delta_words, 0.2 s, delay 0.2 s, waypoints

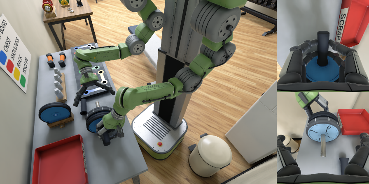R -239 602 468, 32 50 -80, -93 0 -37, 126, tips 19 -99 129, 18 98 132, -18 99 131, -18 -99 131. L -172 651 305, -47 87 -17, -80 -50 -32, 23, tips 19 20 145, 18 -19 145, -18 -19 145, -18 20 146. Base. Camera 731, -2 75 66, 100 3 0

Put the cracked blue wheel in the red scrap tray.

R right 5 down 12 near 13 tipaway 1t500508506i500495503m500494503r500506503 L down 1 tipaway 0 close 14t499460474i500554455m500554455r500445454
